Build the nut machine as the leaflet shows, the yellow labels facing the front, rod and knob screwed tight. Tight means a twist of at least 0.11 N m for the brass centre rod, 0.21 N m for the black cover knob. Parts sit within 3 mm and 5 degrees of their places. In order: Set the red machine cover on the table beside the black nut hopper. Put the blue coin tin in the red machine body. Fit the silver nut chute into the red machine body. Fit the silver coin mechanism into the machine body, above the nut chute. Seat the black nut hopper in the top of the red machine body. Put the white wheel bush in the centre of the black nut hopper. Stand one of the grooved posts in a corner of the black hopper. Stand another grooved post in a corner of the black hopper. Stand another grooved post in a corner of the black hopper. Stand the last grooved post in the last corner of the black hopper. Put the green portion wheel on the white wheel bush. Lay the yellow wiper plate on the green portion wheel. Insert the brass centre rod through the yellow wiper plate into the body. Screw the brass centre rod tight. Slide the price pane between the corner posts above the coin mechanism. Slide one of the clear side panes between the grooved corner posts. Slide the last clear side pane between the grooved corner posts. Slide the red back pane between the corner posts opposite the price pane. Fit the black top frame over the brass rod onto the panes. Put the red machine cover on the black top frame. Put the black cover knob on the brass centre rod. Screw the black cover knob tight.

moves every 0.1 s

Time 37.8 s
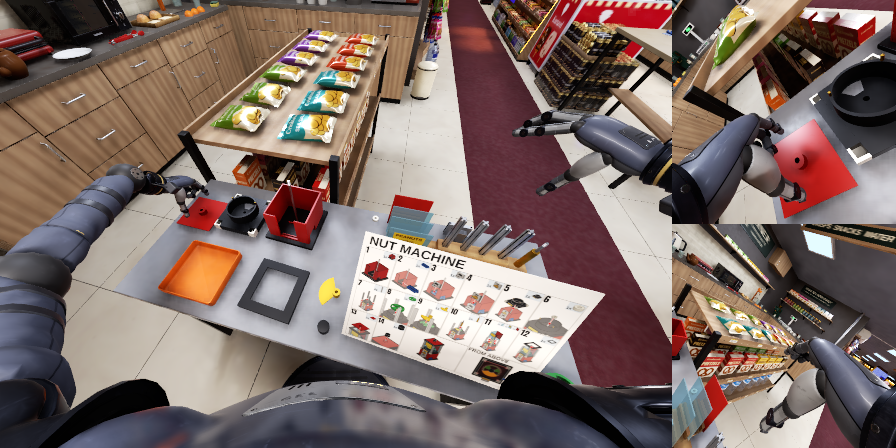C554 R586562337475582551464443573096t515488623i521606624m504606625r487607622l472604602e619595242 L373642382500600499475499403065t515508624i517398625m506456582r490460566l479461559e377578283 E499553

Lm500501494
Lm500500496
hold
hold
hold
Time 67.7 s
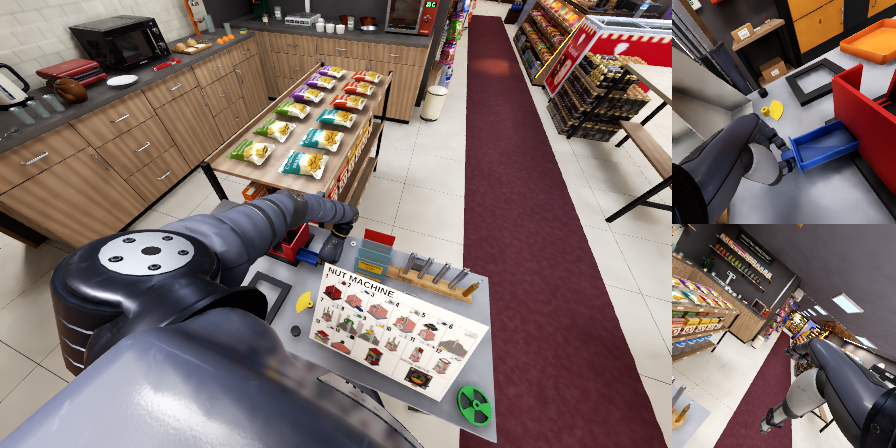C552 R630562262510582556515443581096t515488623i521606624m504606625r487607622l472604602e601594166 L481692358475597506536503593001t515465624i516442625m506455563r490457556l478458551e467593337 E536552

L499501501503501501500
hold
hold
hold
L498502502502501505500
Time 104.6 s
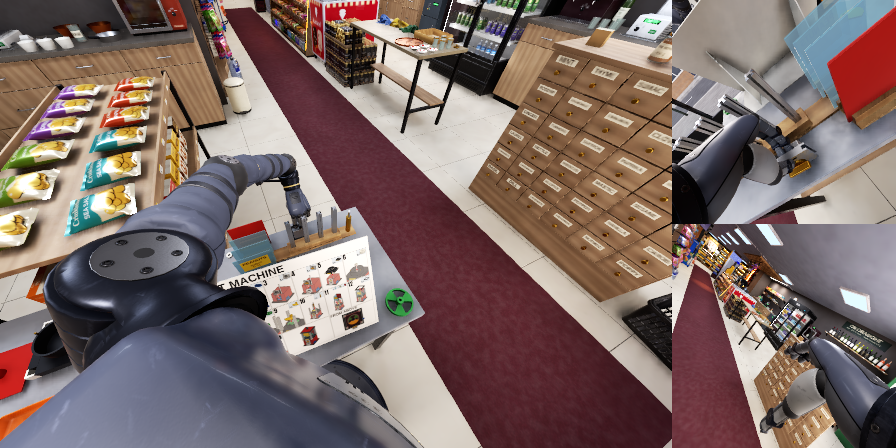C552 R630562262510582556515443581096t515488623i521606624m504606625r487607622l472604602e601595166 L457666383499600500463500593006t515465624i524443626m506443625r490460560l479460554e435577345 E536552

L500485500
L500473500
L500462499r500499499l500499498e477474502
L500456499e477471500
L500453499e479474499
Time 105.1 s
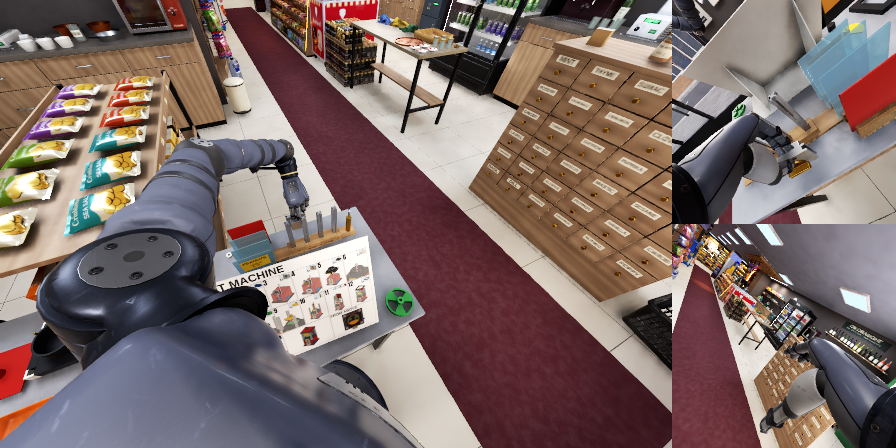C553 R630562262510582556515443581096t515488623i521606624m504606625r487607622l472604602e601594166 L457650383499600500463499593006t515465624i524444626m506443625r490459557l478459551e425566345 E536552

L500452500r499499499e482478498
L500453500e485479498
L500453500
L500452499
L500452499
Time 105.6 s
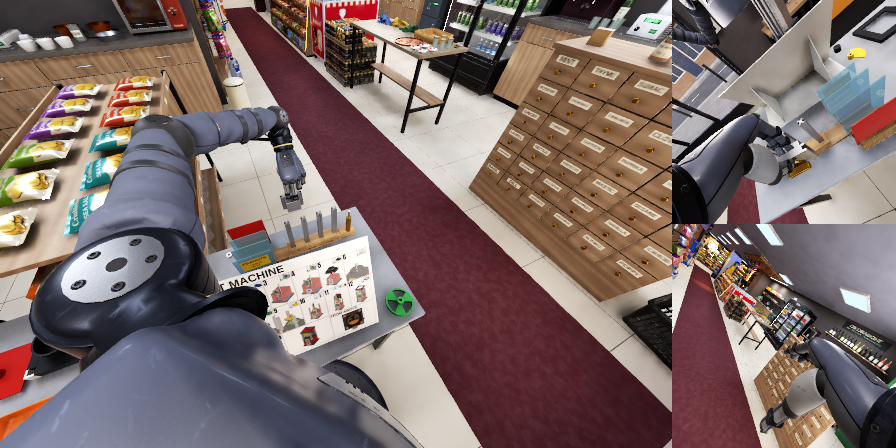C553 R630562262510582556515443581096t515488623i521606624m504606625r487607622l472604602e601594166 L457624383500600500463500593006t515465624i524444626m506443625r490458556l478458551e416555343 E536552

L500453500
L500455500
L501457500
L501464500e498488500
L500473500e501490500
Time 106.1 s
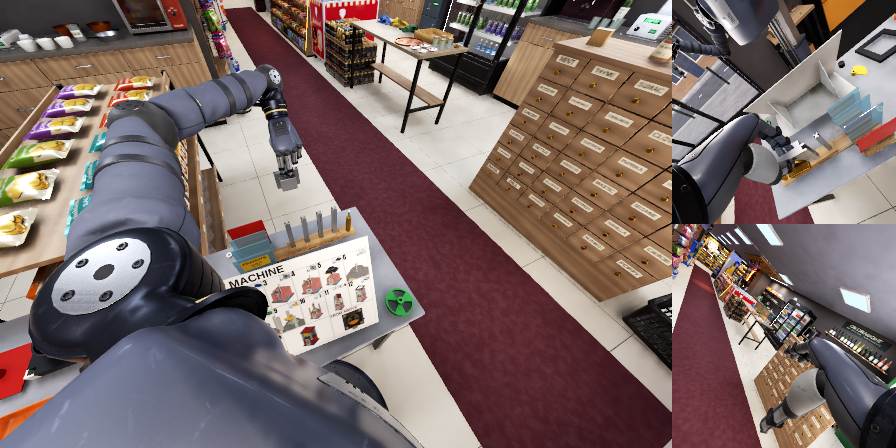C553 R630562262510582556515443581096t515488623i521606624m504606625r487607622l472604602e601595166 L457601383500600500463500593006t515465624i524444626m506443625r490458556l478458551e413548341 E536552

L500483500e500494499
L500493500
hold
hold
B500500502
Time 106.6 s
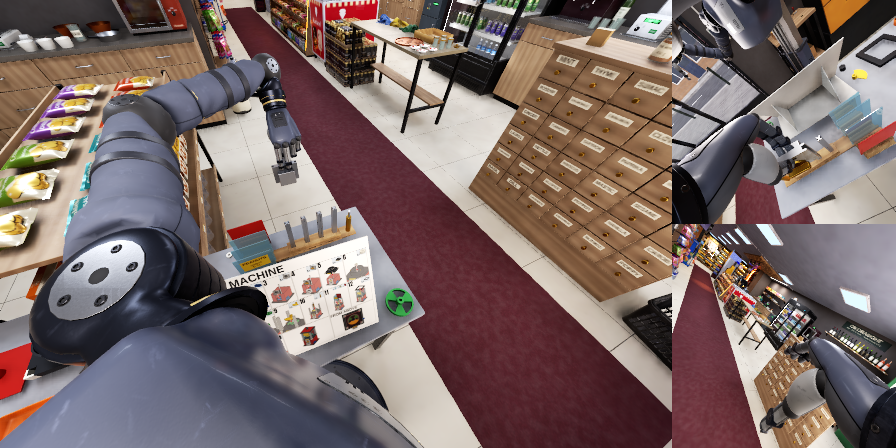C553 R630562262510582556515443581096t515488623i521606624m504606625r487607622l472604602e601594166 L457597383500600500463500593006t515465624i524444626m506443625r490458556l478458551e413547341 E536552

L500499499 B500500508
B500500517
B500500528
R499500501 L498499500i497514494r500499499 B500500537
B500500545
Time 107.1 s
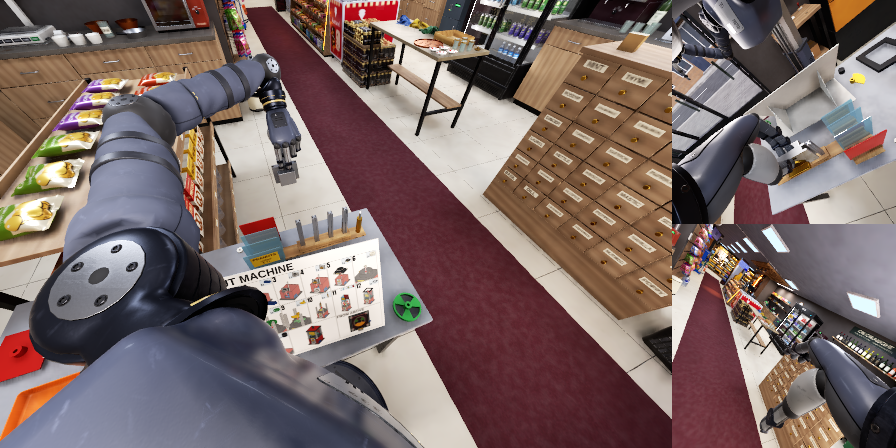C553 R630562262510582556515443581096t515488623i521606624m504606625r487607622l472604602e601594166 L457597383499600500463500593006t515465624i524444626m506443625r490458556l478458551e412547342 E536552

R499499501 L498499500 B500500551
B500500558
B500500565
B500500570
R499500500 L499499499 B500500574
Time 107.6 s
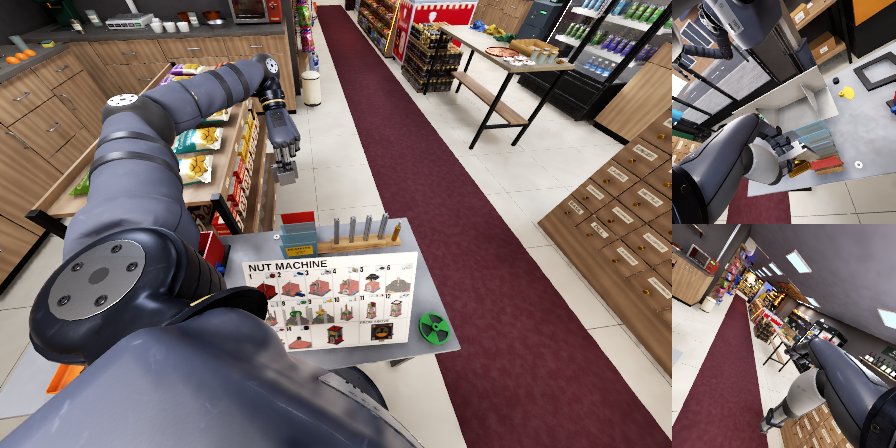C553 R630562262510582556515443581096t515488623i521606624m504606625r487607622l472604602e601594166 L457597383499600500463500593006t515465624i524444625m506443625r490457556l478458551e412547341 E536552

B500500577
B500500580
B500500581
B500500580
B500500579
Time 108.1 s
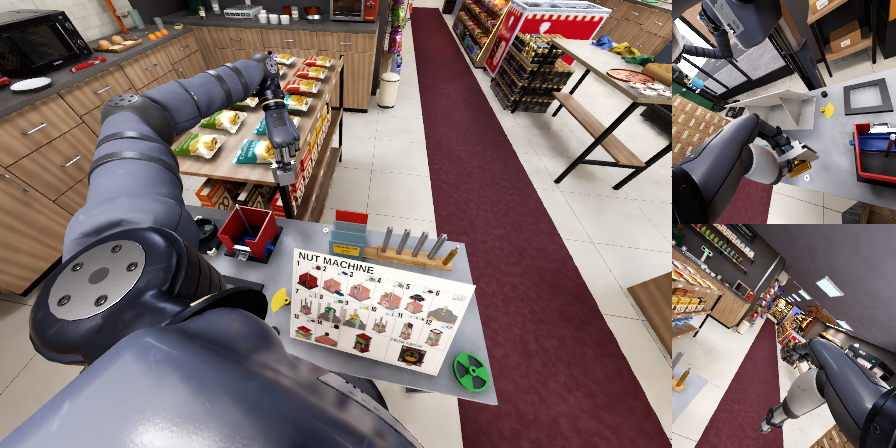C553 R630562262510582556515443581096t515488623i521606624m504606625r487607622l472604602e601594166 L457597383500600500463500593006t515465624i524444625m506443625r490457556l478458551e412547341 E536552

B500500577
B500500574
Lt504478492i497514494 B500500569
B500500564
B500500558
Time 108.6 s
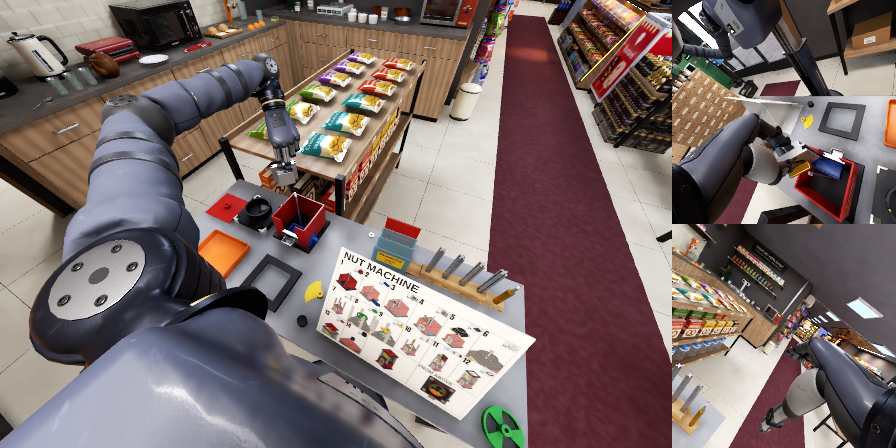C553 R630562262510582556515443581096t515488623i521606624m504606625r487607622l472604602e601594166 L457597383500600500463500593006t515465624i525444625m506443625r490457556l478458551e412547341 E536552

B500500551
L501499500 B500500543
B500500534
R501500498 B500500526
L502499499 B500500517
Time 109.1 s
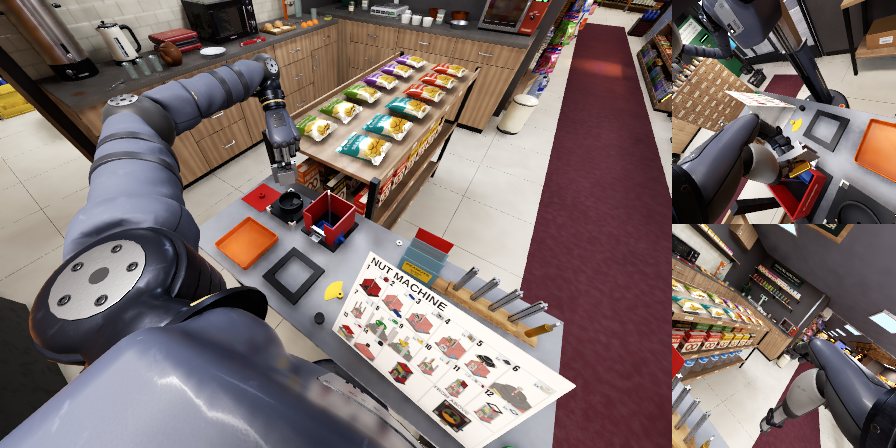C553 R630562262511582556515443581096t515488623i521606624m504606625r487607622l472604602e601594166 L457597383500600500463500593006t515465624i525444625m506443625r490457556l478458551e413547341 E536552

R501500498 B500500508
hold
Li496515494m500509496
hold
hold
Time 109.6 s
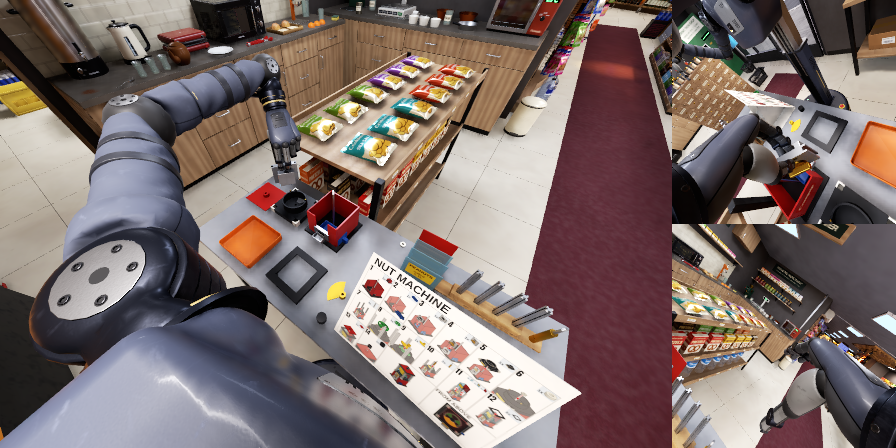C553 R630562262510582556515443581096t515488623i521606624m504606625r487607622l472604602e601594166 L457597383500600500463500593006t515465624i525445625m507443625r490457556l478458551e412547342 E536552

L505503498500495500500
L510507496500490499500
L513510494501483498500
L515511494501477498500t505478491
L515511494502473498500
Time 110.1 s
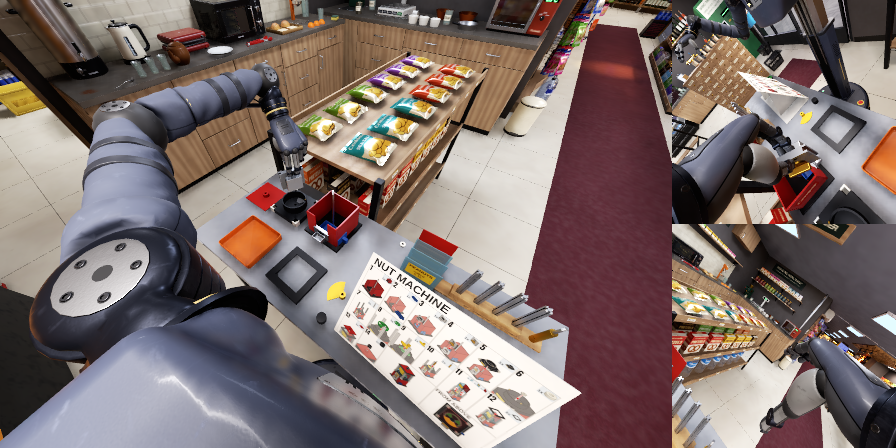C553 R630562262510582556515443581096t515488623i521606624m504606625r487607622l472604602e601594166 L463602381501600501441500581006t515465624i525445625m507442625r490457556l478458551e408548339 E536552

L515511493502470498500
L515510493502469498500
L514510494502469498500
L514510494503469498500
L514510494503468498500
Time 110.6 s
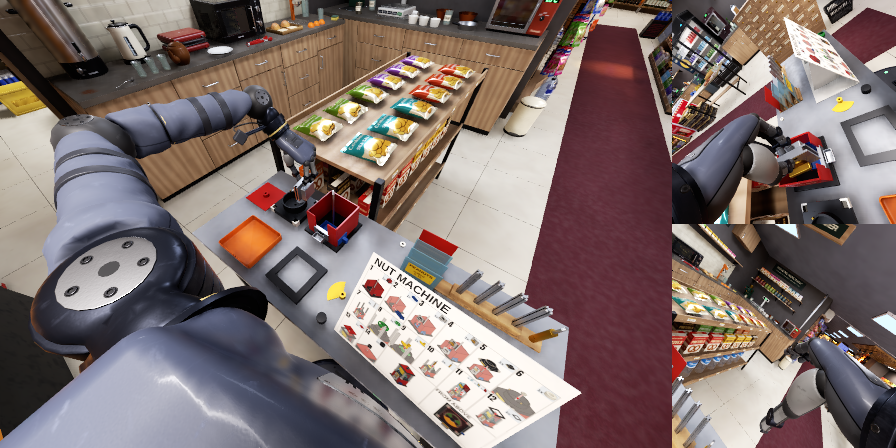C553 R630562262510582556515443581096t515488623i521606624m504606625r487607622l472604602e601594166 L471608378501600506407499536006t515465624i525445626m507442625r490457556l478458551e397550330 E536552

L514509494503468499500
L513510494503469499500
L514510495503470499500
L514510495503470500500
L513511495503471501500t506478492i495515493
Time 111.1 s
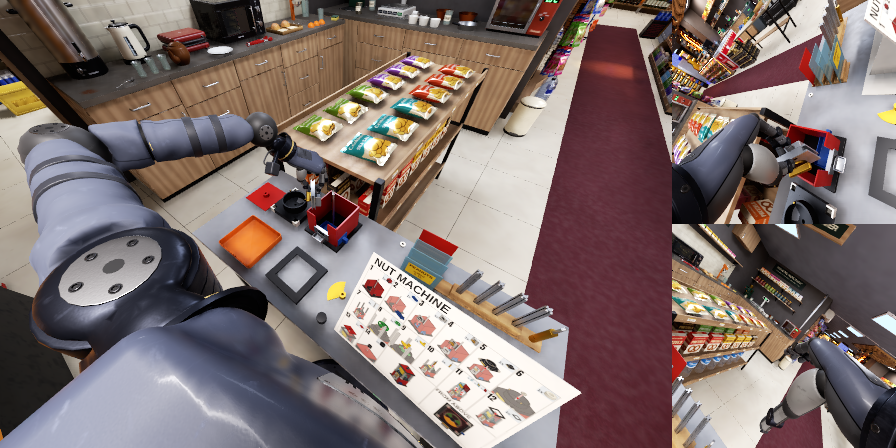C553 R630562262510582556515443581096t515488623i521606624m504606625r487607622l472604602e601594166 L478614376497599510402499479006t515465624i525445626m507442625r490457556l478458551e391550325 E536552

L513512495503471501500
L512514495503471500500
L509516497503471501500e512503513
L506520498503473501500e516503515
L504522500503477501500
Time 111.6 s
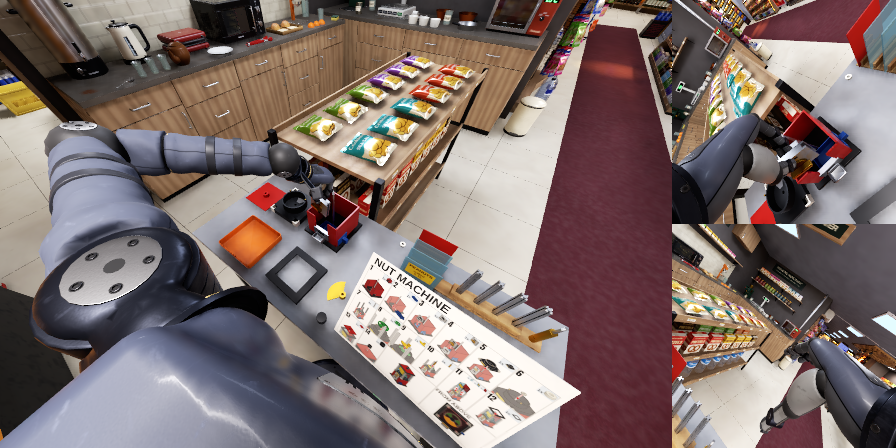C553 R630562262510582556515443581096t515488623i521606624m504606625r487607622l472604602e601594166 L483623374489599511427500432006t517466624i521444626m507444625r490457556l478458551e396552330 E536552

L501523500501485501500t503478492i499515494m499506497
L499521500500493500500
L499514500
L500505500
hold
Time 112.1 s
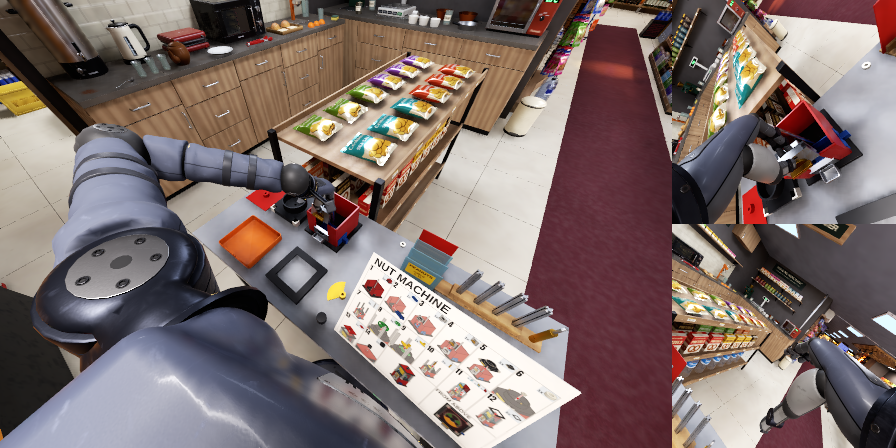C553 R630562262510582556515443581096t515488623i521606624m504606625r487607622l472604602e601594166 L483633374487599510437500422006t517465624i522443626m506444625r490457556l478458551e401554333 E536552

Lt502478491i499516493
hold
hold
Lt502478492m499509496
hold
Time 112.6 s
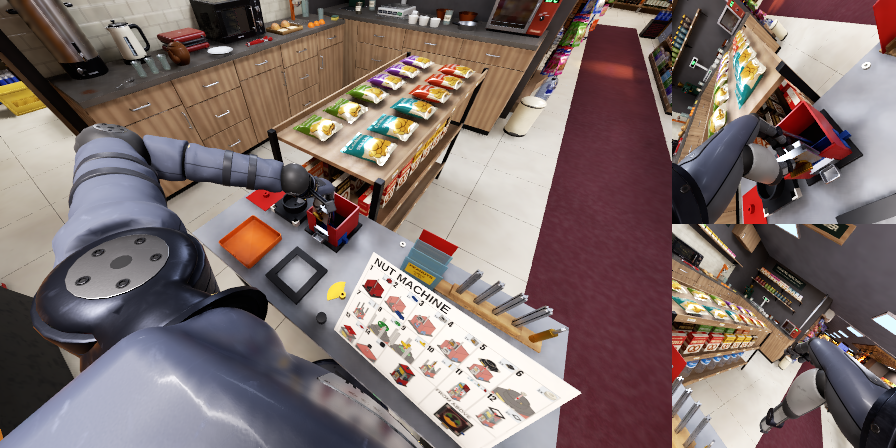C553 R630562262510582556515443581096t515488623i521606624m504606625r487607622l472604602e601594166 L483633374487599510437500422006t516465624i525445625m507443626r490457556l478458551e401554333 E536552

L499498499
hold
L500499500
hold
L500500500501499501500
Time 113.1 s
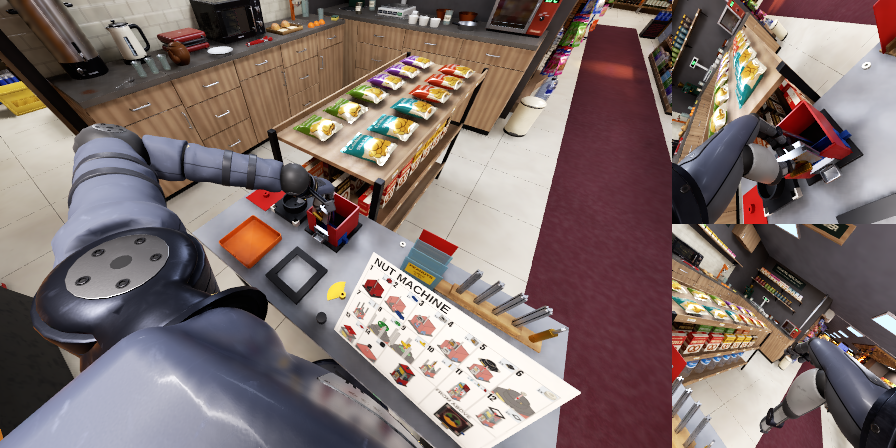C553 R630562262510582556515443581096t515488623i521606624m504606625r487607622l472604602e601594166 L483632374487599510437500422007t515466624i525445625m506443626r490457556l478458551e400554333 E536552

L501500501504494502500
L502500503505491503500t504477492
L502500502504494502500
hold
L499502499
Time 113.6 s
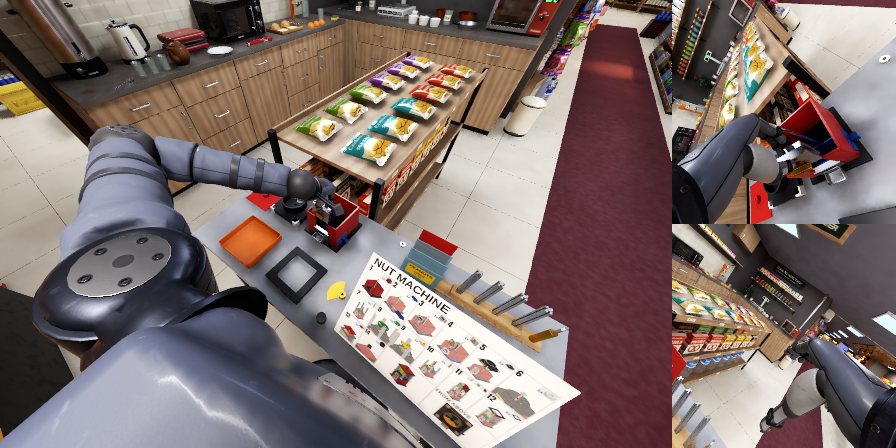C553 R630562262510582556515443581096t515488623i521606624m504606625r487607622l472604602e601594166 L483633375483597515444503417007t515466625i525445625m506443626r490457556l478458551e403556335 E536552

L499505499
L500507500
L501506500
L502504498
L503501497499500499500
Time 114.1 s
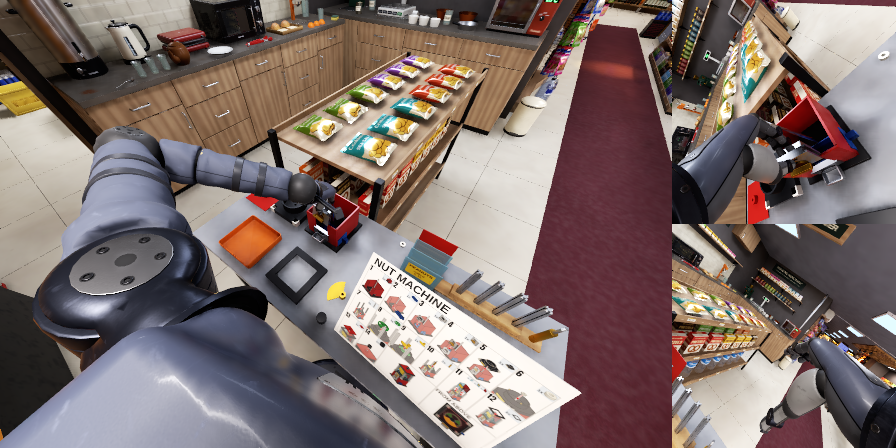C553 R630562262510582556515443581096t515488623i521606624m504606625r487607622l472604602e601594166 L484636375483597515444503417007t515466625i525445625m506443626r490457556l478458551e405557336 E536552

L501500499498499497500
L498500501497499496500
L496500502496500495500
L497500503496501494500
L496500503495500494500
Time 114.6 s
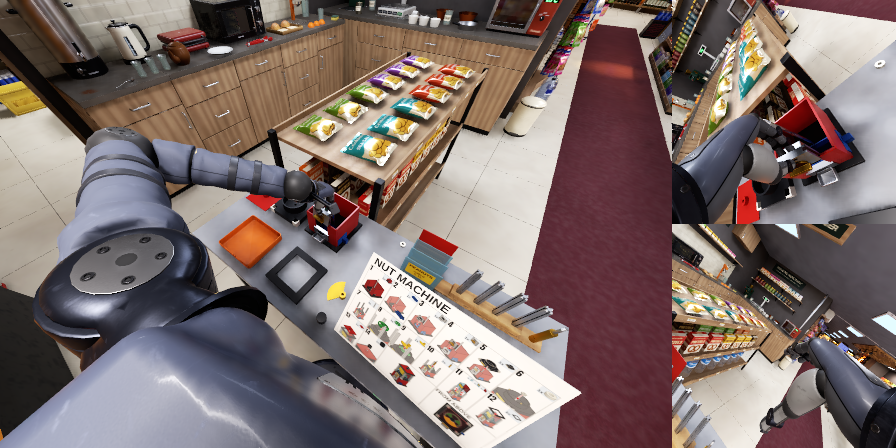C553 R630562262510582556515443581096t515488623i521606624m504606625r487607622l472604602e601594166 L483637375490599509445502417007t515466625i525445625m506443626r490457556l478458551e402556334 E536552

L496500502496500495500
L497500502497500496500
L498501502t505477491i495515493
L499502501
L500503500500500499500
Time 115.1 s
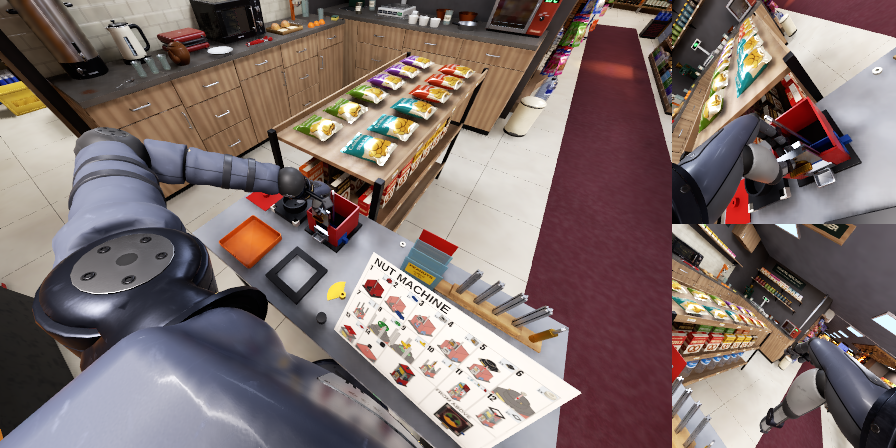C553 R630562262510582556515443581096t515488623i521606624m504606625r487607622l472604602e601594166 L482638376496600504445501417007t515466625i523445625m506443626r490457556l478458551e400556333 E536552

hold
Lt505478492i498515494m500509495
hold
hold
L499504500504499500500
L499510499507499499500
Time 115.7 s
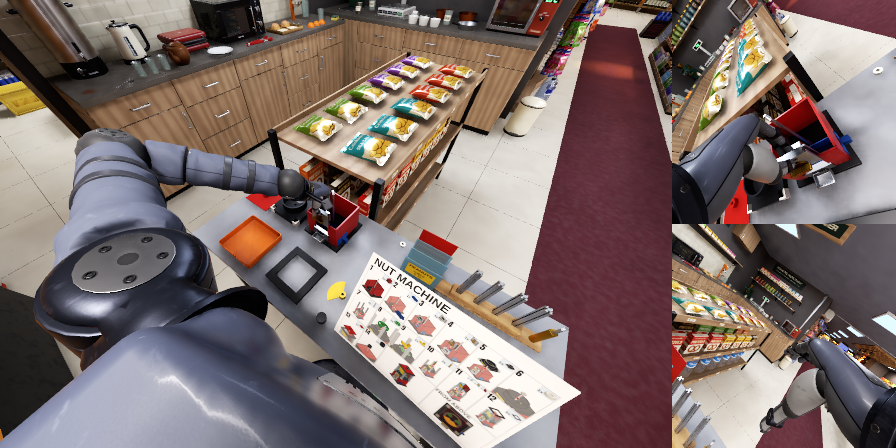C553 R630562262510582556515443581096t515488623i521606624m504606625r487607622l472604602e601594166 L482639376497600506445503416007t515466625i522445625m507443625r490457556l478458551e400556333 E536552

L499517498505500499500
L500522499
L500523501
L500520501
L500511501
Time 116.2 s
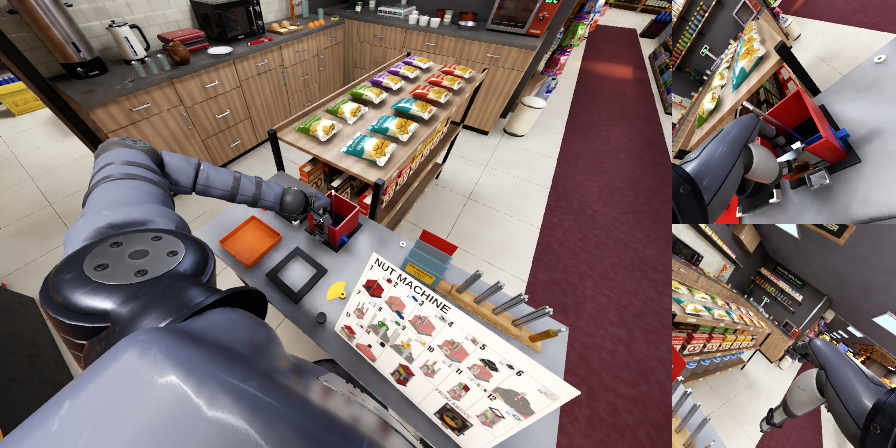C553 R630562262510582556515443581096t515488623i521606624m504606625r487607622l472604602e601594166 L482650376498599510445507417007t515466625i522445625m507443625r490457556l478458551e403561334 E536552

hold
hold
hold
L500501500t504483494i499510496m499506497
L500500500t501494498i500503498m500502499
Lt500501500i500499500m500499500
